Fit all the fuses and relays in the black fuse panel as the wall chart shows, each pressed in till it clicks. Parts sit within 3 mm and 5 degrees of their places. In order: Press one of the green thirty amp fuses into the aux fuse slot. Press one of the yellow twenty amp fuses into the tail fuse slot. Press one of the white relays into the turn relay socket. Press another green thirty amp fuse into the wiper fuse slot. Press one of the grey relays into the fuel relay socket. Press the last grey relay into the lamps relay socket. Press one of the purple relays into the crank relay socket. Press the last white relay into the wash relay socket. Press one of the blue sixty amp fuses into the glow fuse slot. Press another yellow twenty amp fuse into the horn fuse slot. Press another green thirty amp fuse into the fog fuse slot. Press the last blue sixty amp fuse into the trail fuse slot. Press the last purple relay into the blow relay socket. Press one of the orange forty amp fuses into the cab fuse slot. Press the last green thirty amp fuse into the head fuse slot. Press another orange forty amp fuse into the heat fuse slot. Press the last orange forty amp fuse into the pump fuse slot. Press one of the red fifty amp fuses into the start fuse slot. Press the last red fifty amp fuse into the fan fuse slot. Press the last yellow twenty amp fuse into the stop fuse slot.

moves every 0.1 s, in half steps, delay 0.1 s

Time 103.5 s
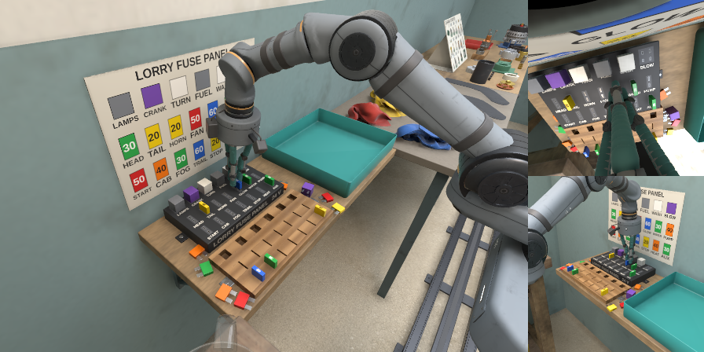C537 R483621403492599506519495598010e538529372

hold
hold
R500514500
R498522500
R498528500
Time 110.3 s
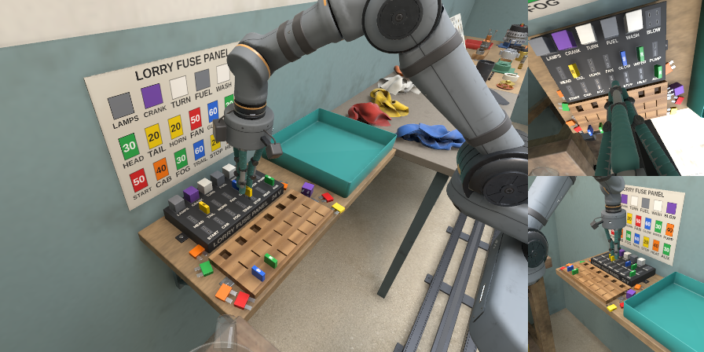C537 R487613387493600506518496598010e545516362

R410502505
R442510502
R472518502
R492520503
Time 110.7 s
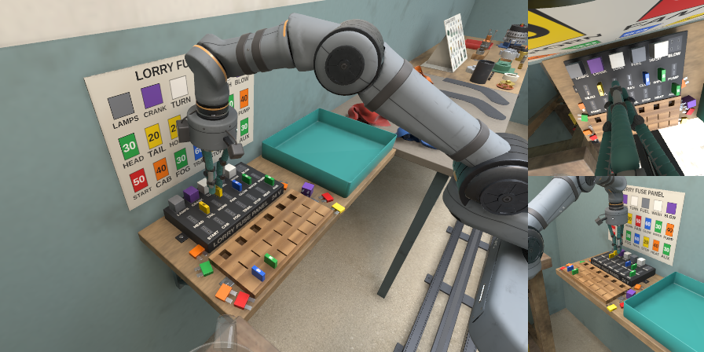C537 R471615388493600507518495598010e530532362

R498518502
R498512500
R500506498
hold
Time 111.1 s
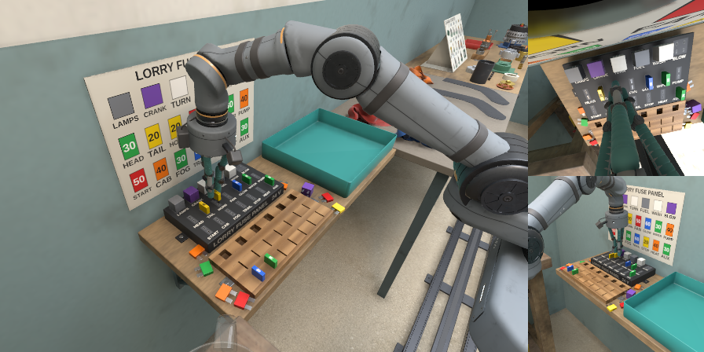C537 R470618388492599507518495598010e530532362

R500500500
hold
hold
R500500500498502500500
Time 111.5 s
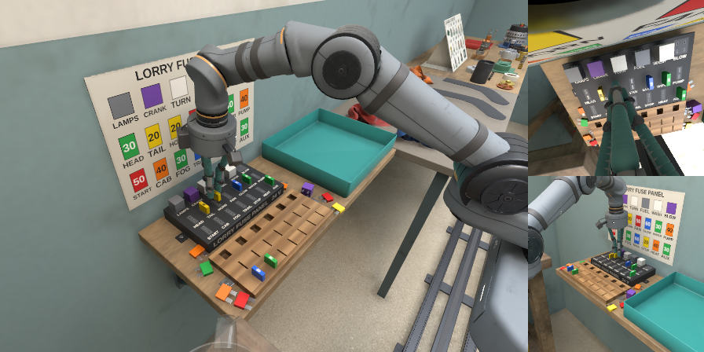C537 R470618388492599507518495598010e530532362

R500502502498504502500
R500508502
R500512500
R500514500
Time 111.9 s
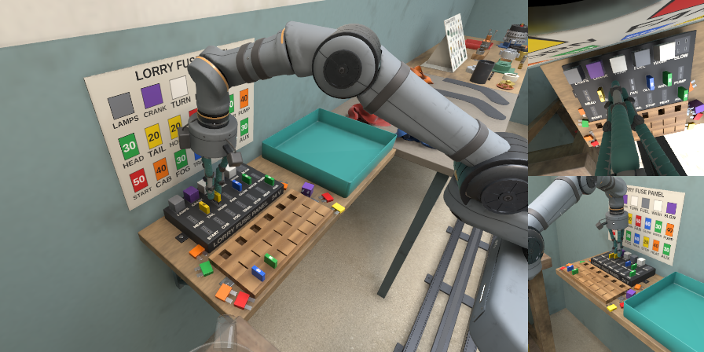C537 R470620389491599506520495598010e530533362

R500514500
R500512500
hold
hold
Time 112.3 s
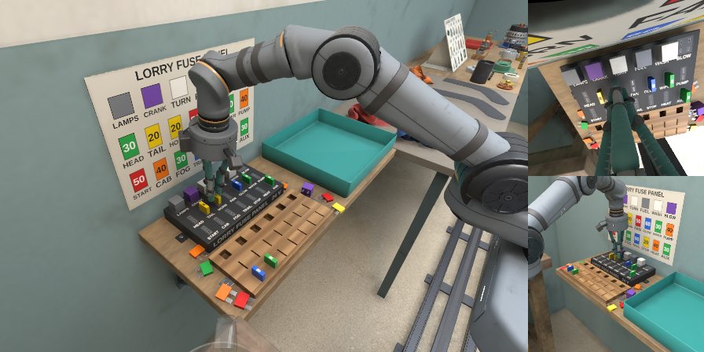C537 R470621389491599506520495598010e530533363

R500514500
R500522500
R500526500
R498530500
R498530500
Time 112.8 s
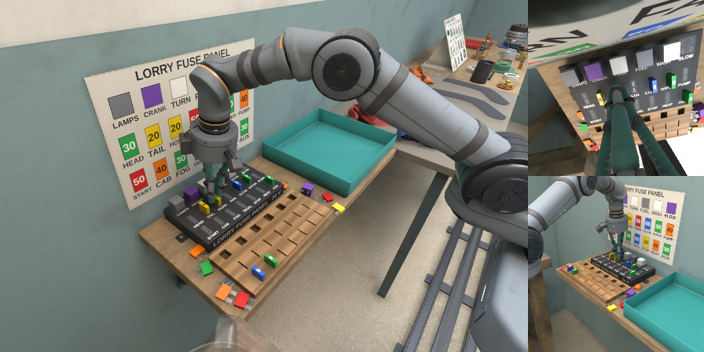C537 R470622389491599506520496598010e530534363

hold
R500522500
R500512500
R500504500
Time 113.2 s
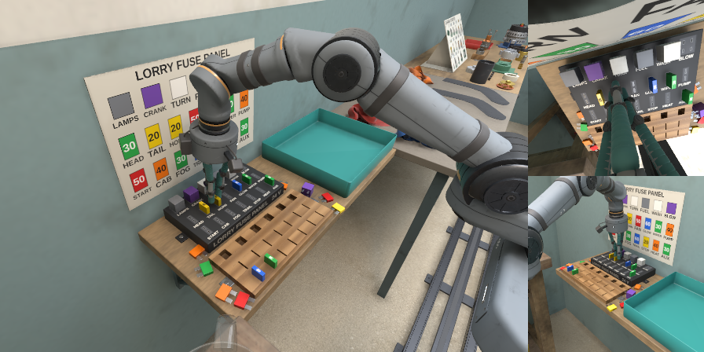C537 R470622389491599507520495598010e529534363

R500496500
hold
R500494500
hold
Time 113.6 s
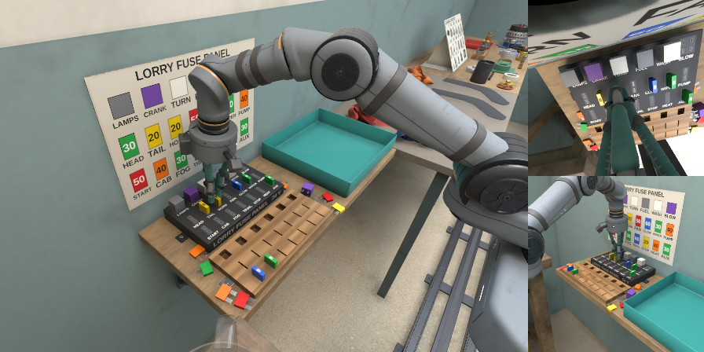C537 R470622389491599506520495598010e530533363

hold
R500496500500500500510
R500500500500500500507
hold
hold
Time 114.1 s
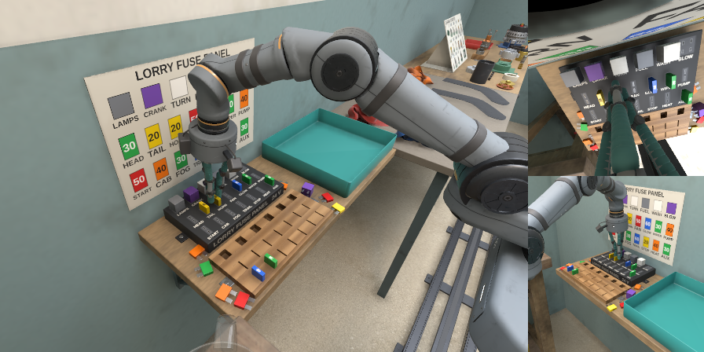C537 R470622389491599507519495598015e530533363

hold
hold
R502500500
hold
hold
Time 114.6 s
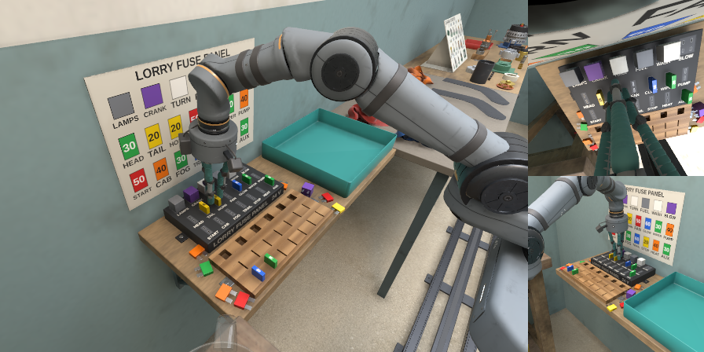C537 R470622389491599506520495598018e530533363

R500484500
R502470498500500500503
R508472489
R519482477500500498500
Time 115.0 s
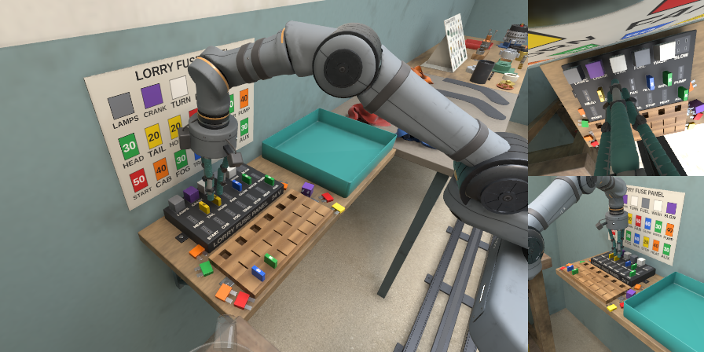C537 R471618388491599506520495598019e530532362

R538492454497500496500
R555498432497498494500
R567498420497498494500
R571500415495500495500
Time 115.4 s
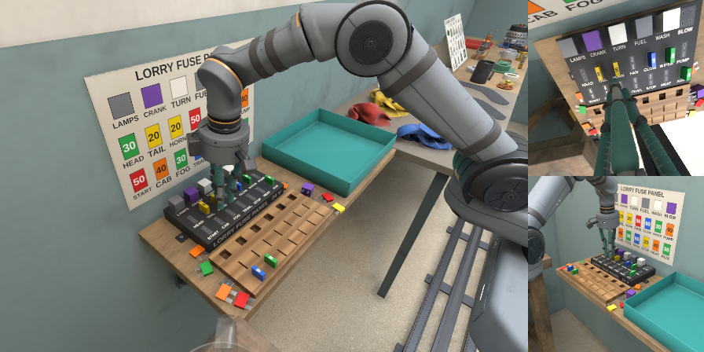C537 R480617377493600505519496598021e535522358

R571502415495500493500
R571502417495500493500
R569500417495500493500
R566502422495498493500
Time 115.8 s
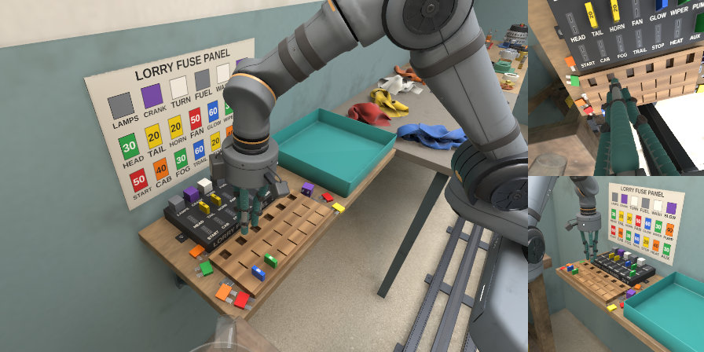C537 R494617358496600502519498598021e544511349

R550512440495498495500
R531522461
R514524482497500496500
R505520495
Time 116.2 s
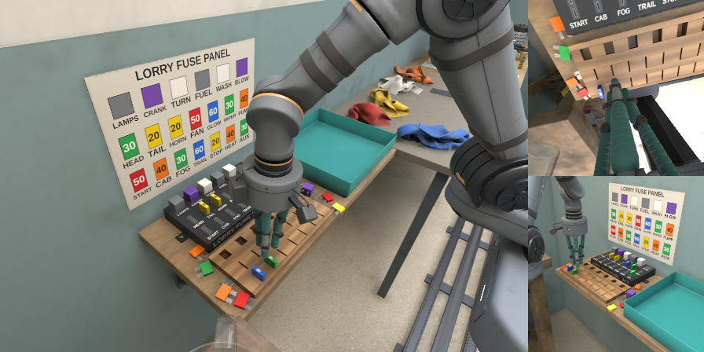C537 R503620347499600500518500598021e549507344

R500514500
hold
hold
hold
R500514500
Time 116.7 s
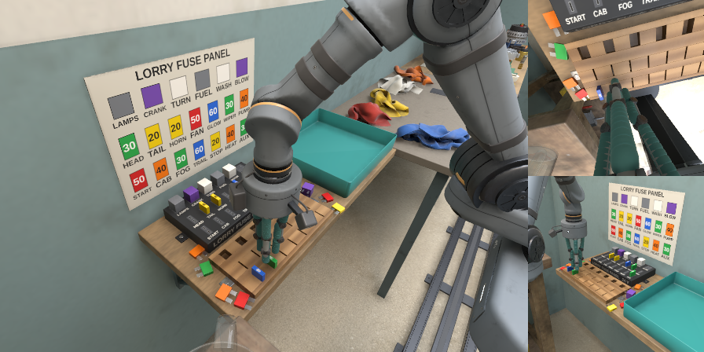C537 R504622347500600500518501598021e547508344

R500528500500500500486
R500524500
R498510500
hold
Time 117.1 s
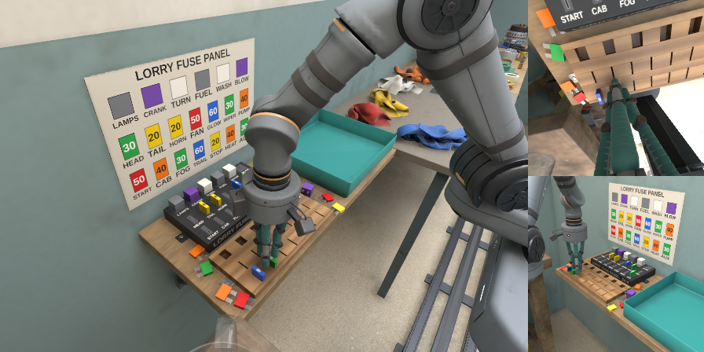C537 R503626347500600499518501598012e545510344

hold
hold
hold
hold
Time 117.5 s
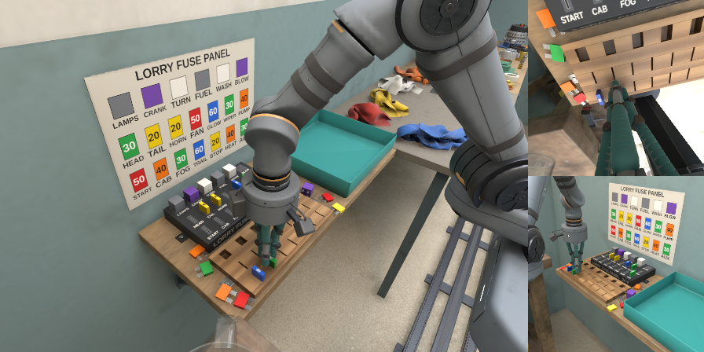C537 R503626347500600499518501598011e545510344

R500482500
R499462504
R487442520
R471438540
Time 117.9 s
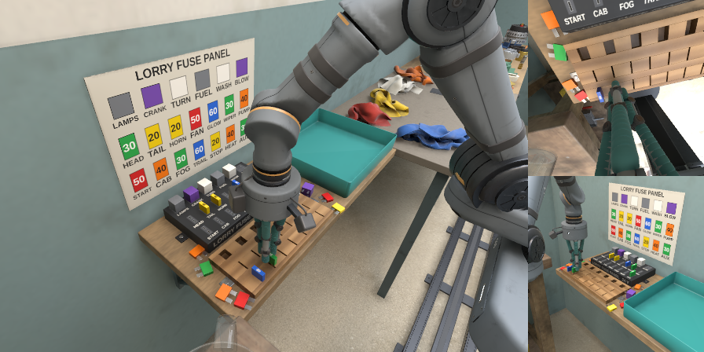C537 R503621347500600500518501598011e548508344

R452456563
R439482581
R432498590
R432502592
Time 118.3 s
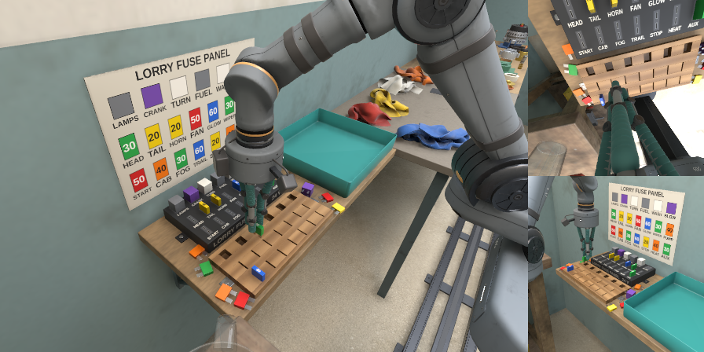C537 R494613360500600499518501598011e545511350

R439500585
R448502572
R466510545
R483520521
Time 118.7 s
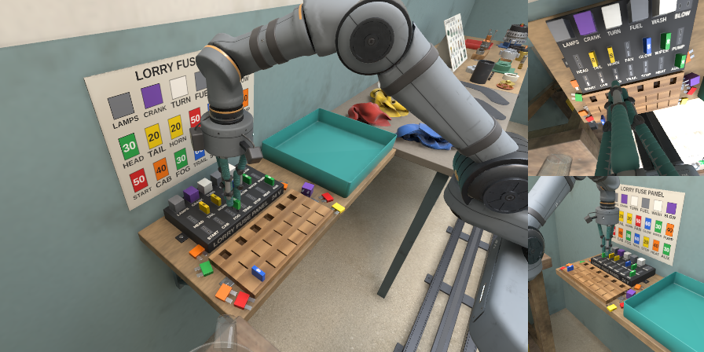C537 R481613379501600499518501598011e534526360

R495522507
R498520500
R500514500
hold
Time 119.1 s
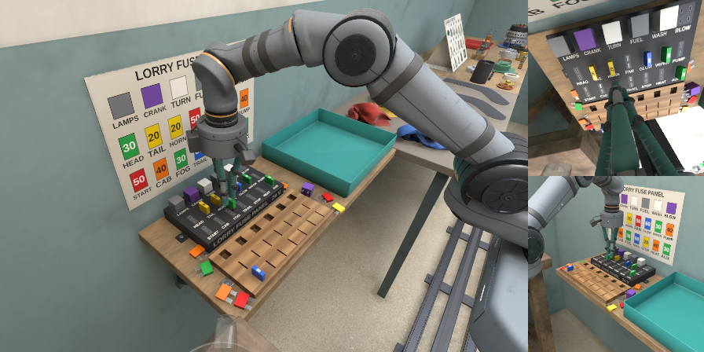C537 R480617381500600500518500598011e533527361

hold
hold
R498502500
R498506500
R500508500
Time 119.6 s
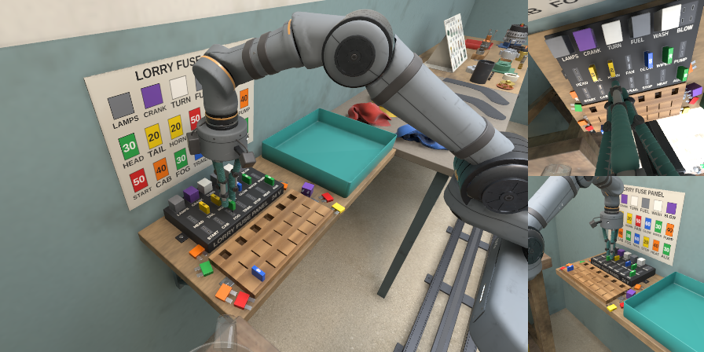C537 R480618381500600500518500598011e532528361

R500510500
R500512500
R500514500
R500512500
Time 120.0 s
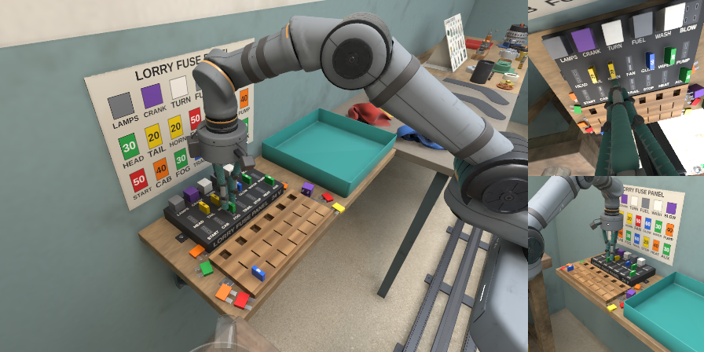C537 R480620381500600500518500598011e532528361

hold
hold
R500514500500500500500
R500522500
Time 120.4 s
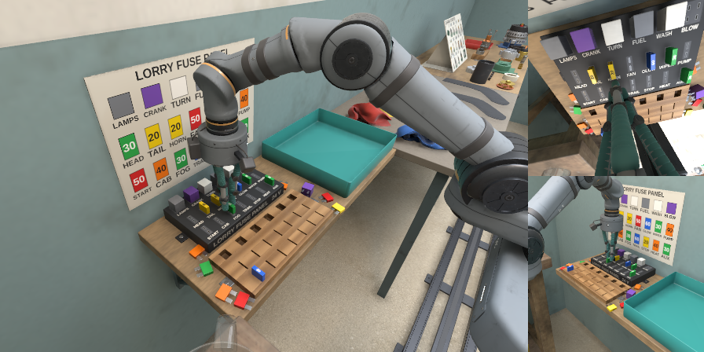C537 R480621381500600500518500598010e532529361

R498528500
R498530500
R498528500
R498530500
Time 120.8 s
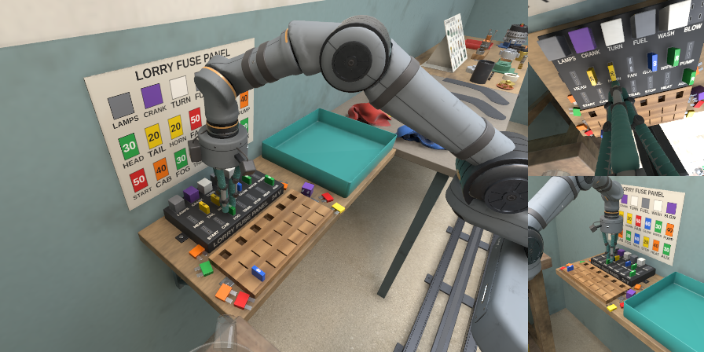C537 R480622381499600500518500598010e531530361

R498522500
R500512500
R500502500
R500496500
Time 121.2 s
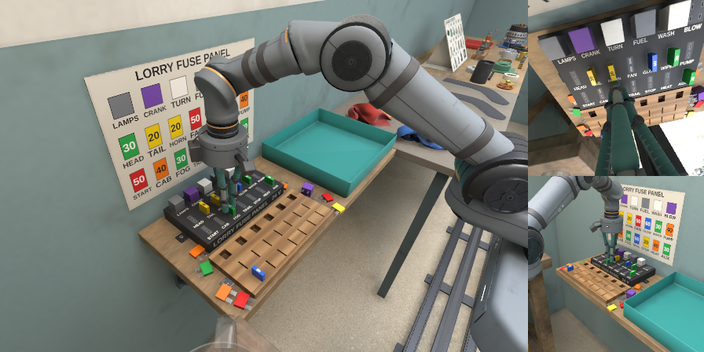C537 R480622381500600500518500598010e532529361

R500494500
hold
hold
R500496500500500500510
R498500500500500500505
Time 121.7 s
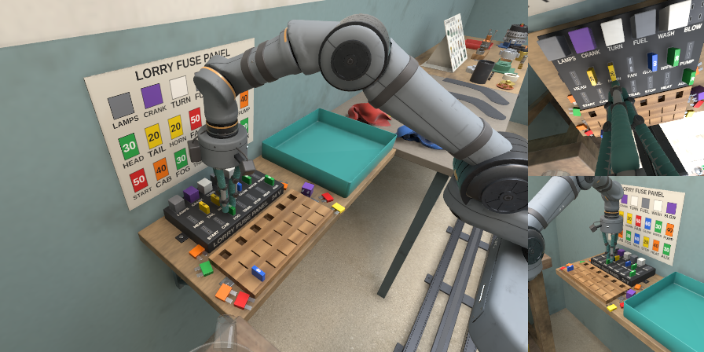C537 R480622381500600500518500598011e532529361

hold
hold
hold
R502502500
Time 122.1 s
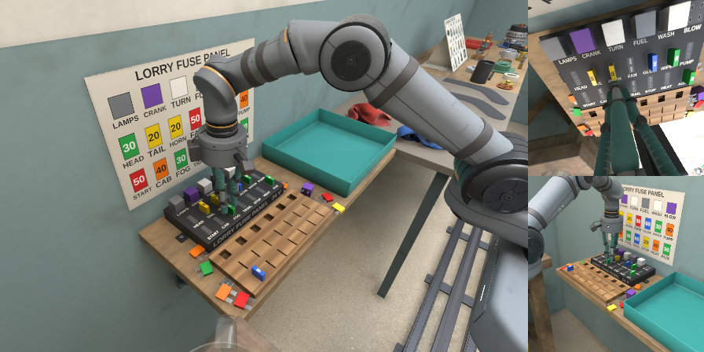C537 R479622381500600500518500598020e532529361

hold
hold
hold
R500484498
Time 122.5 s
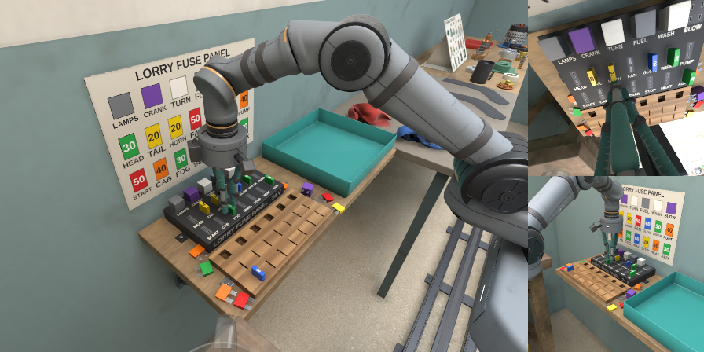C537 R480622381500600500518500598016e532529361

R503468493500500500505
R512464474
R523472448
R534484425
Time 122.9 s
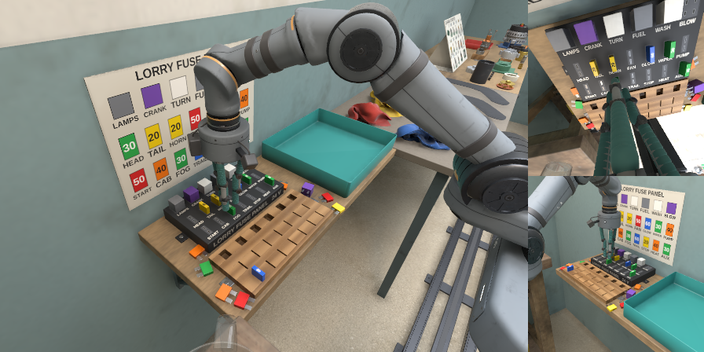C537 R481617377500600500518500598021e534525359

R540494410
R543498403500498498500
R545500403
R543504405498498498500
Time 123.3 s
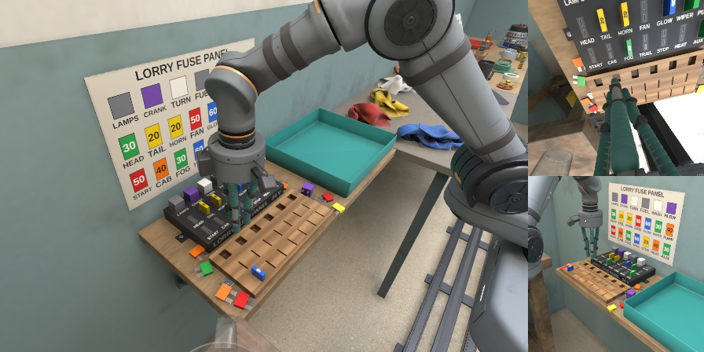C537 R491615354499600500517500599021e542512346

R540508412
R531520433e512492472
R518530457
R508530483
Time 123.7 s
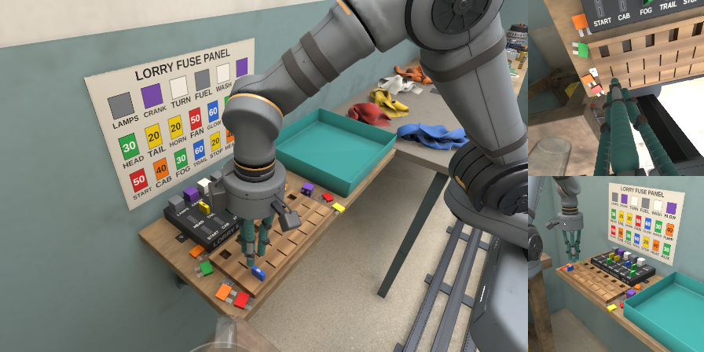C537 R497618340500600500517500599021e545509340

R503522495
R500512500
hold
hold
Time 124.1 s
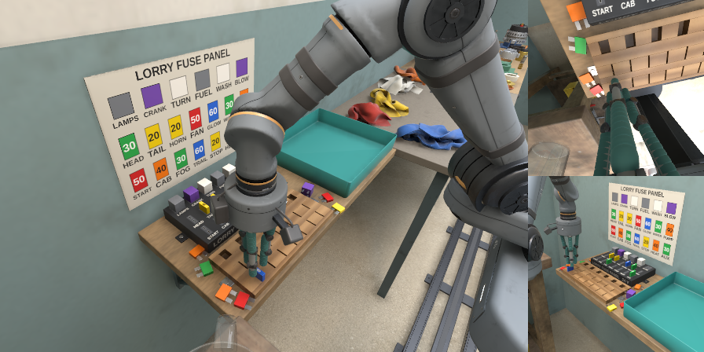C537 R497622339500600499517501599021e543511339

hold
R500516502
R500528502502502502485
R500524500
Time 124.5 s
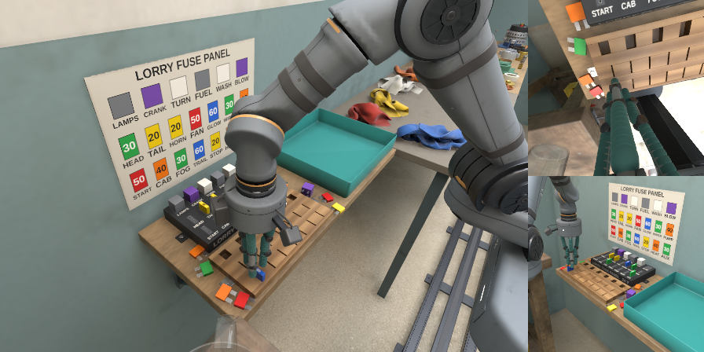C537 R497624339500600499517501599021e542511339

R500510498
hold
hold
hold
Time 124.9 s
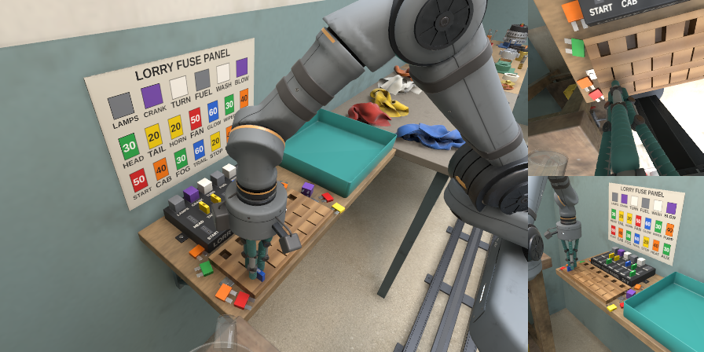C537 R497627339499600500518500598011e541513339

hold
hold
R500482500
R500464502
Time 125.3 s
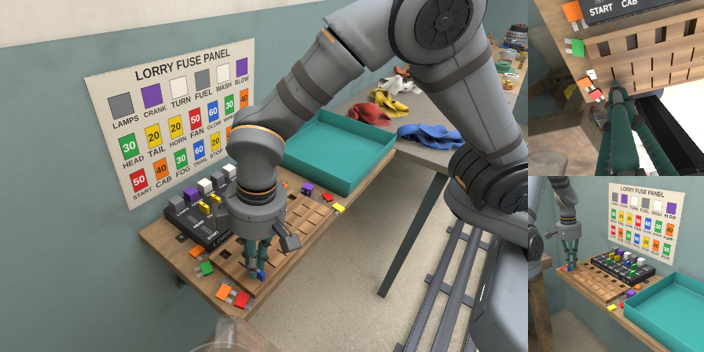C537 R497626339500600500518500598010e541513339

R501452504
R498452512
R489470540
R484490569
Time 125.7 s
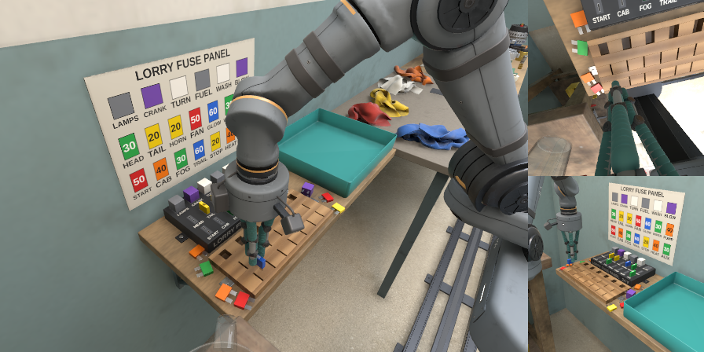C537 R496616343499600500517500598010e545509341

R477500592
R472500603
R473500607500500500500
R473500607
